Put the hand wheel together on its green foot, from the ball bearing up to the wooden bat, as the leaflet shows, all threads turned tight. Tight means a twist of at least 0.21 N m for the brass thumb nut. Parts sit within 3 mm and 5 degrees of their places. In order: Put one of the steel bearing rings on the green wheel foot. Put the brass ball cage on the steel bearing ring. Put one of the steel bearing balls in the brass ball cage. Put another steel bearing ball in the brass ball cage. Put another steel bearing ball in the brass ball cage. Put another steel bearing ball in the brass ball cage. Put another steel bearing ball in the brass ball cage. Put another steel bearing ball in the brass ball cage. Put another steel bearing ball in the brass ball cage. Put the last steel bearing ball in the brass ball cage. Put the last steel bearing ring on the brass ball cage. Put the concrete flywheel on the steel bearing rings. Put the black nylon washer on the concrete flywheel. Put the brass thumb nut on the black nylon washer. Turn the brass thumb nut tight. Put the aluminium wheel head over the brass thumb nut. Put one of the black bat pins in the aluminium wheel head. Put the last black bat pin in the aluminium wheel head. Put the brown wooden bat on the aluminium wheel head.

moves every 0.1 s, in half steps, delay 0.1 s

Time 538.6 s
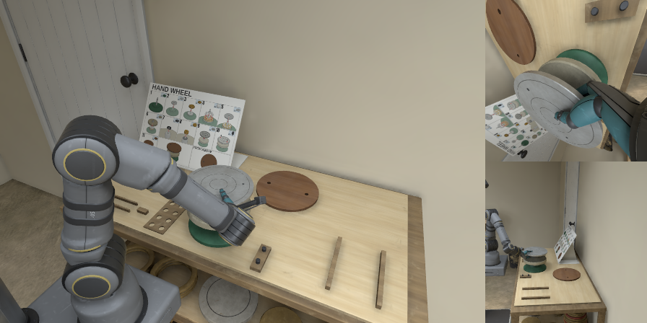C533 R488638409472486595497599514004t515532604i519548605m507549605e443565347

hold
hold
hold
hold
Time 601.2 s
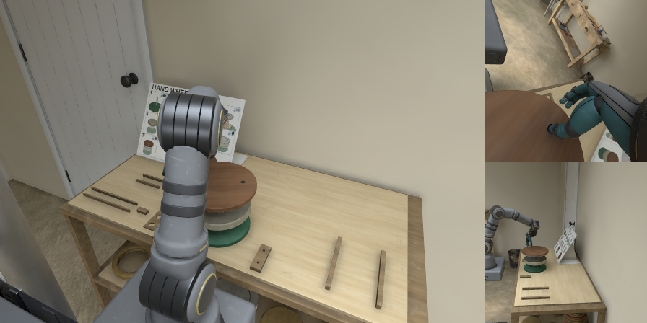C533 R460632417508600504400508495041t512510604i520564605m506564605e483554348

R502496499t500504500
R502490499t501504500
R502480499t501504500
R500474500t500502500
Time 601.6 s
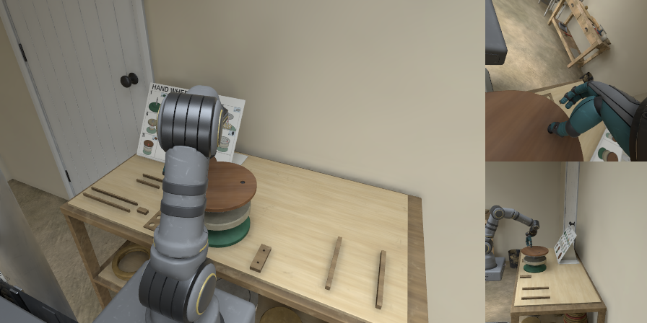C533 R460632417508600504400508495037t513514604i520564605m505564605e483554347

R501466502
R502456501t500499500
R502446501
R502442499
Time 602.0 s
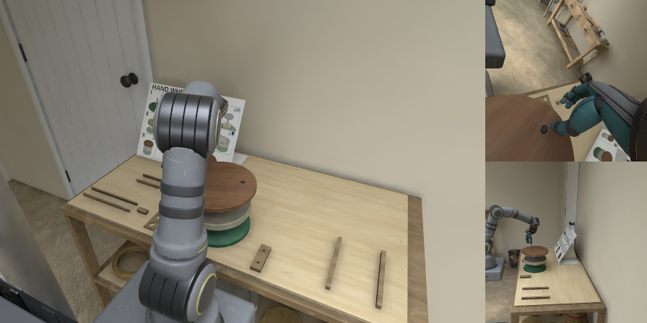C533 R460625417508600504400508495036t513515604i520564605m505564605e482553346

R502450499
R502470499
hold
hold
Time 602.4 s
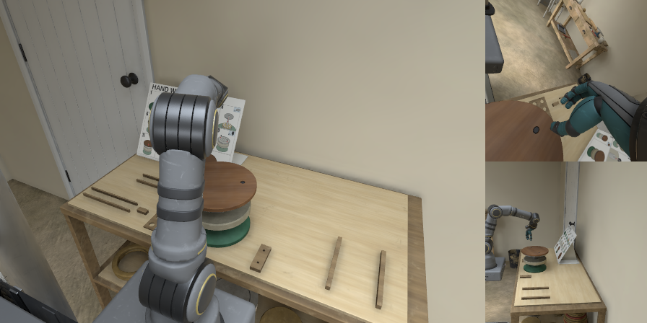C533 R460618417508600504400508495037t513515604i520564605m505564605e481552344

hold
R503476497t500495500i500505500m500505500
R505454488t500489500i500511500m500511500
R509438462t500484500i500515500m500515500
R513444431t500482500i500517500m500517500
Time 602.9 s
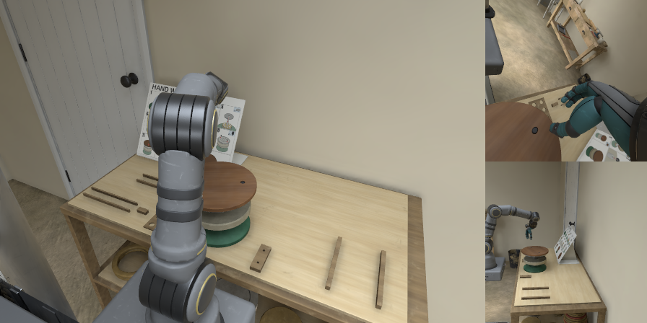C533 R461614417508600504400508495046t513510604i520569606m505569605e481552342

R517456405t500484499i500513500m500516500
R520468392i500508499
R522476393i500504499
R519480402
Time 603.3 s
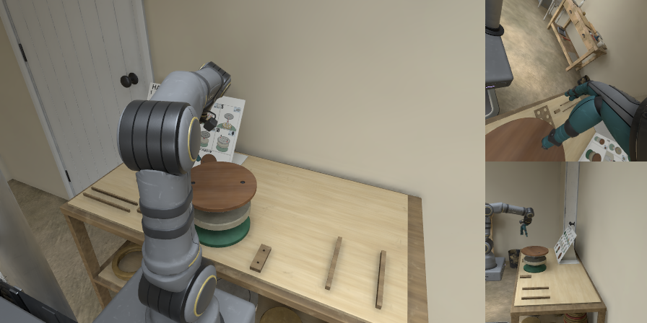C533 R463606402508600505400508495080t513491604i520587605m505589606e475549328

R516486420
R511490440
R508494464
hold
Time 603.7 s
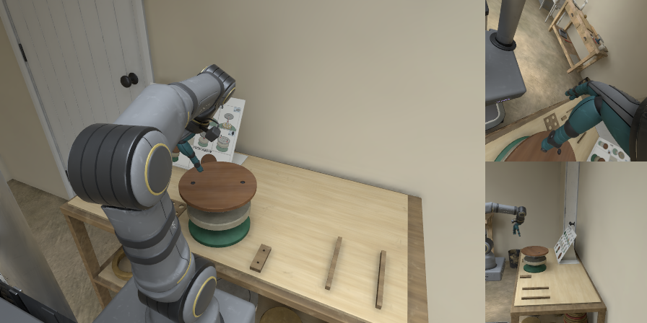C533 R465603387507600505400508495080t512489603i520588605m505590605e469550314

hold
hold
hold
hold
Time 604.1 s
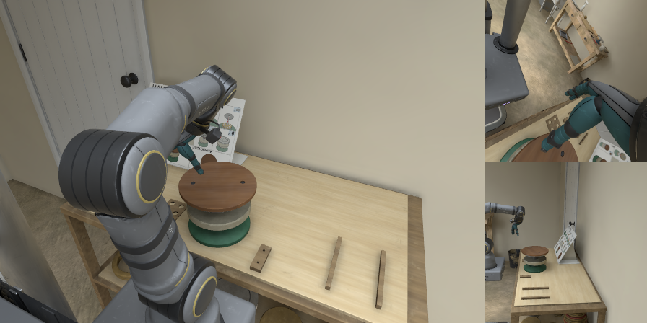C533 R466603385508600504400508495080t512489603i520588605m505590605e468551313

hold
hold
hold
hold
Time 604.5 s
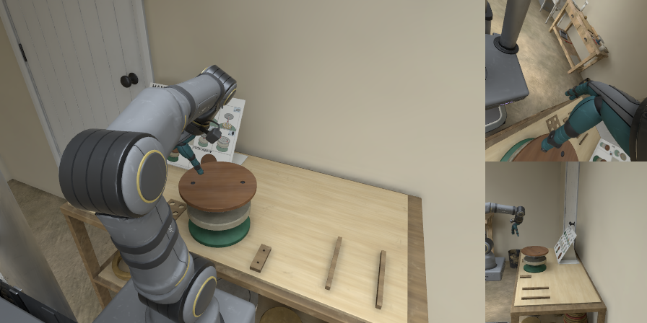C533 R466603385508600504400508495080t512489603i520588605m505590605e468551313

hold
hold
hold
hold
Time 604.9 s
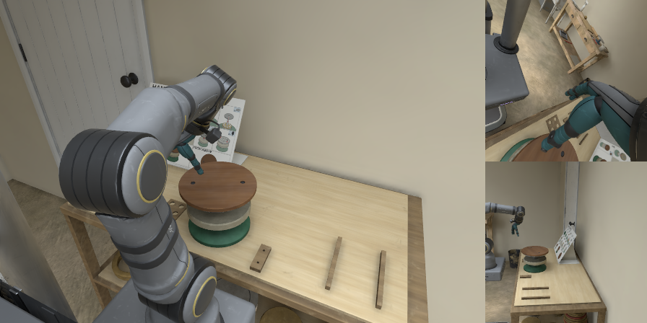C533 R466603385508600504400508495080t512489603i520588605m505590605e468551313

done
